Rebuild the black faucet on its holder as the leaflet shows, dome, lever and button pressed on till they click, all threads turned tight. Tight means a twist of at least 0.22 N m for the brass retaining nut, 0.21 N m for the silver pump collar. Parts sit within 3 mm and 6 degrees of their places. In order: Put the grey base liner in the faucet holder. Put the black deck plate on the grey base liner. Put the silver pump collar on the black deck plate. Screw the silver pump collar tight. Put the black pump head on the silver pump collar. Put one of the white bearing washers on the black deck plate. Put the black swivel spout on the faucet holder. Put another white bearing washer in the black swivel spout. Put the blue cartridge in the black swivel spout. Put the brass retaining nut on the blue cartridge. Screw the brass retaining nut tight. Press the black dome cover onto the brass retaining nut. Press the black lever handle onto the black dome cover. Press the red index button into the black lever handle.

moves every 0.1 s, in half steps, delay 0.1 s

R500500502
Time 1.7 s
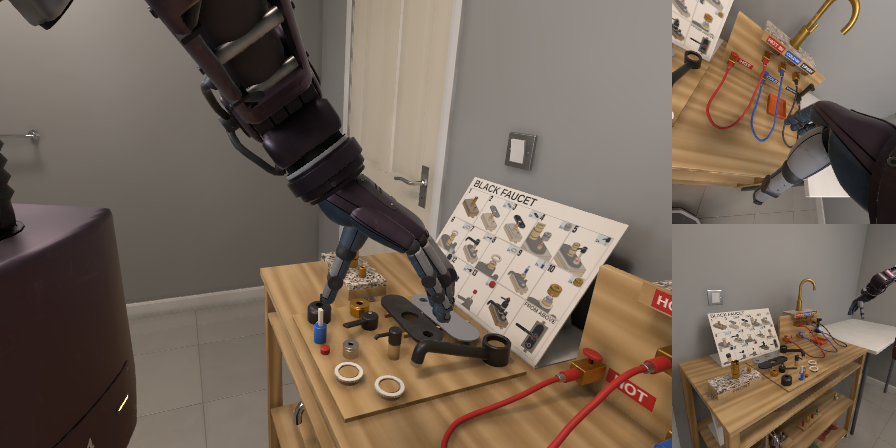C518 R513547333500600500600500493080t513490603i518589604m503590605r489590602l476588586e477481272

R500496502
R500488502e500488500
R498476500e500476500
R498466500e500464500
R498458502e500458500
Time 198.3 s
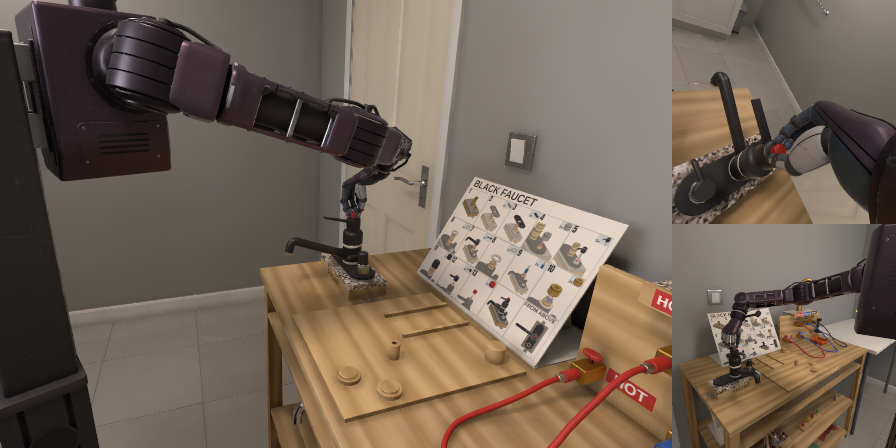C518 R516575493501600501423501564018t513525605i518555605m503556605r489551603l477551592e511521420

R496498501t499494500i500506500m500504500r500509500l500508500
Rt499498500i500501500l500506500
hold
hold
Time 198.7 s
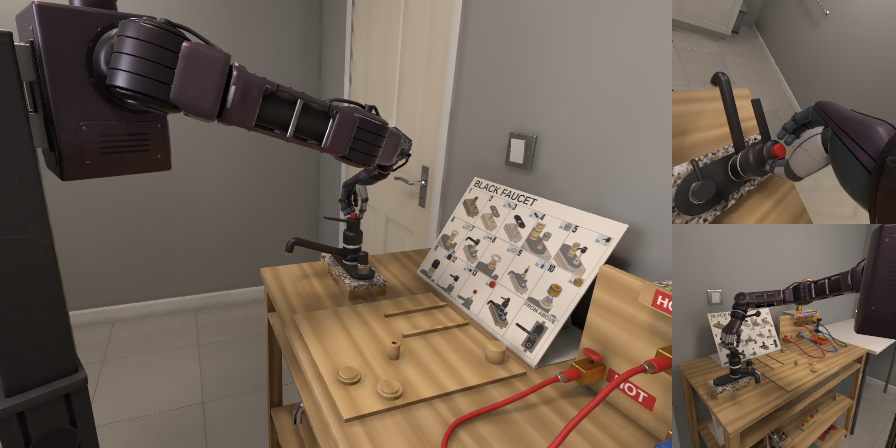C518 R516575493501600501423501564028t513519605i518559605m504560605r489560603l477561592e511521420

R498492500
R498482498
R495468497
R494456493
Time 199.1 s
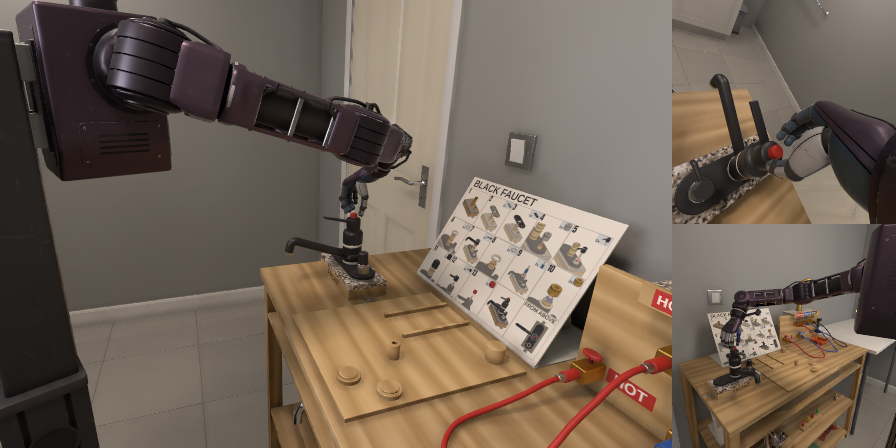C518 R516571493501600501423501564028t512519605i518559605m504560605r489560603l477561592e512519419

R490448480t500489500i500511500m500511501r500511500l500512500
R479450461t500484500i500516500m500516501r500513500l500516499
R474456446m500514500r500513500
R470462439r500509499
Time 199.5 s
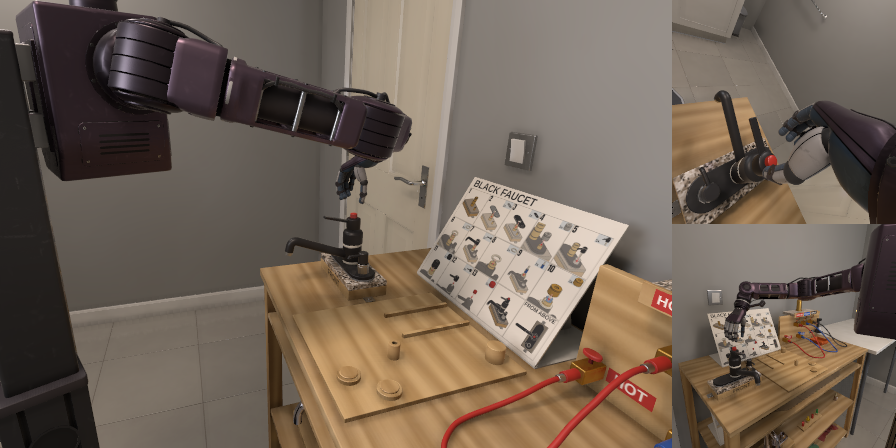C518 R513562486502600501423501564054t512506605i518573606m503573606r489571603l477575591e516516409

R472470447e518486443
R479478461i500501500m500501500l500501500e513484454
R487486478e507490474
R492494490
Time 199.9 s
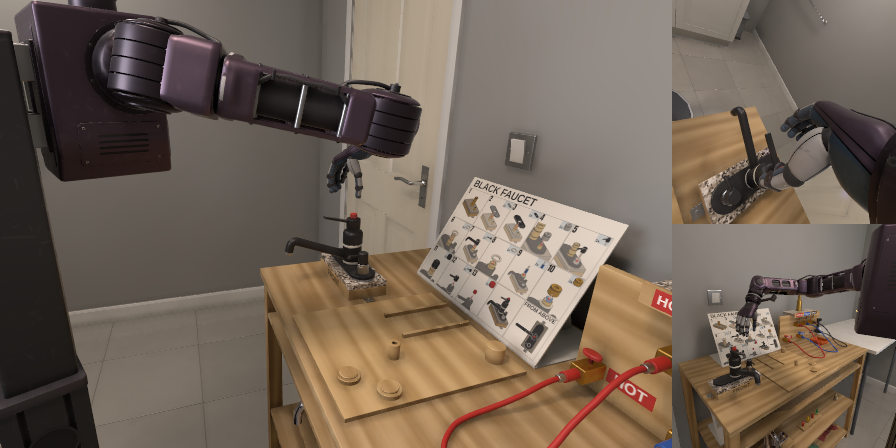C518 R509556477502600501423501564060t512503605i518575605m503575605r489576602l477578591e519513399

hold
hold
hold
R505496485t500493500i500507500m500507500r500507500l500506498
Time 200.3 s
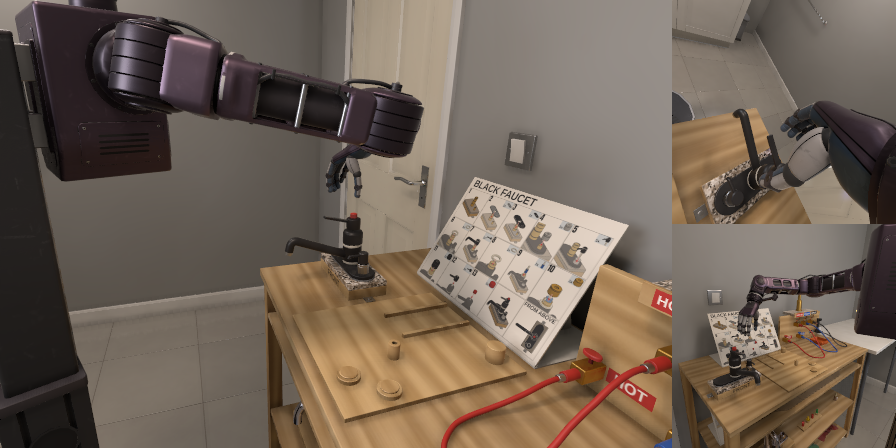C518 R509557477501600501423500564060t512503605i518575605m503576605r489576602l477577591e519513399

R515494466t500487499i500512500m500514500r500514500l500510495
R529490443t500488498
R534488429i500507499e508476435
R531488436i500503499e506474441
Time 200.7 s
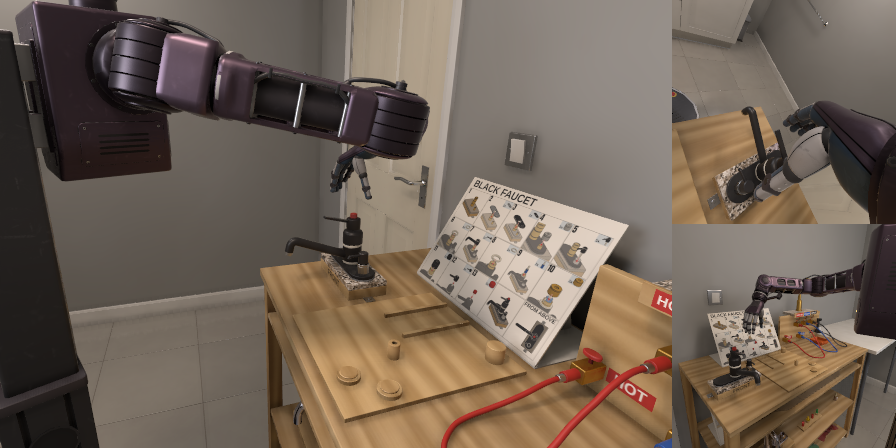C518 R515555465501600501423500564080t512490603i518588605m503589605r489590602l477586587e521511389

R522490452e503482458
R509496478e500498480
R501498494e501498494
hold
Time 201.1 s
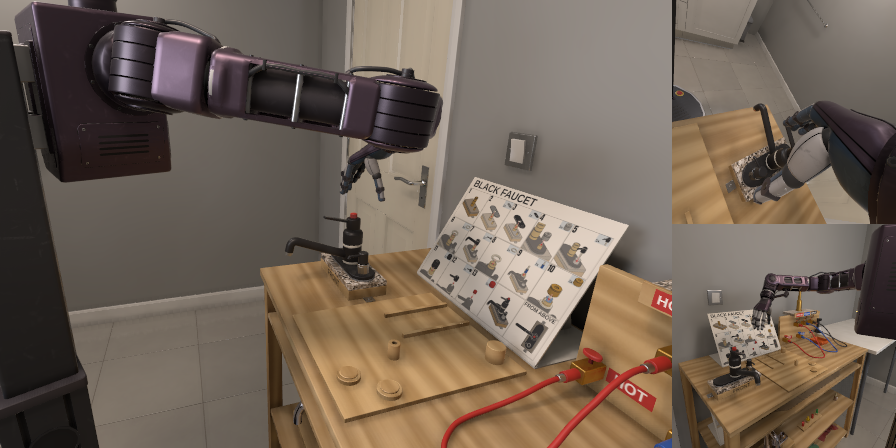C518 R517554460501600501423500564080t512490603i518586605m503589605r489590602l477586587e521509383

hold
hold
hold
hold
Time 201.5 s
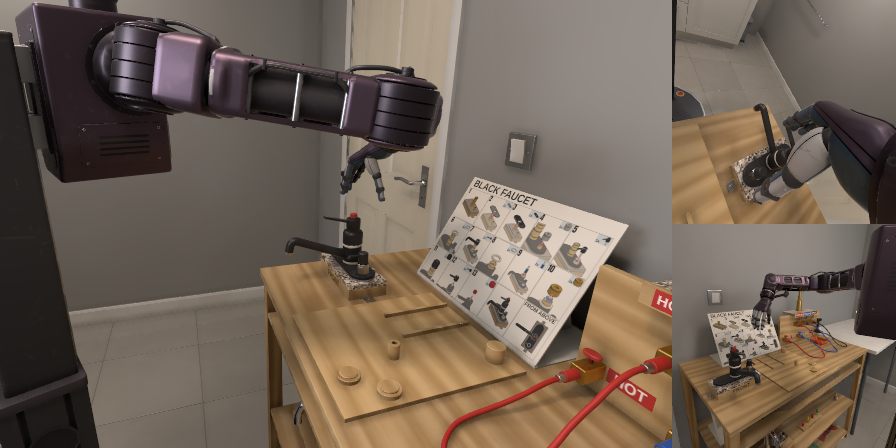C518 R517554460501600501423500564080t512490603i518586605m503589605r489590602l477586587e521509383

hold
hold
hold
hold
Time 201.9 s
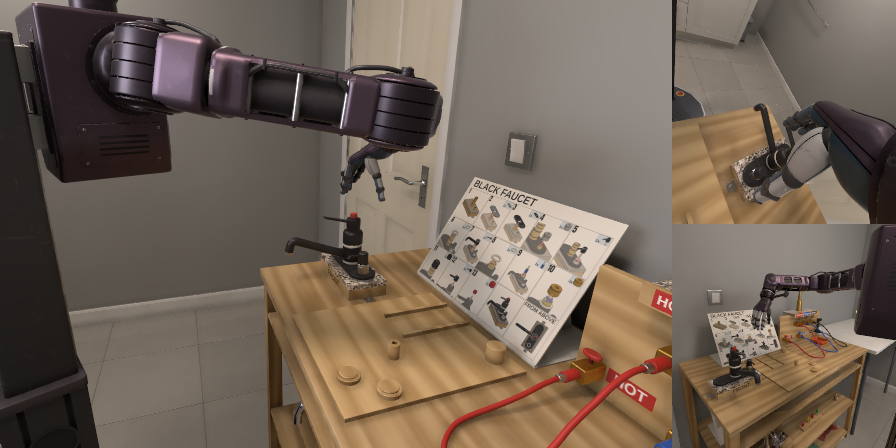C518 R517554460501600501423500564080t512490603i518586605m503589605r489590602l477586587e521509383

hold
hold
hold
hold
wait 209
done
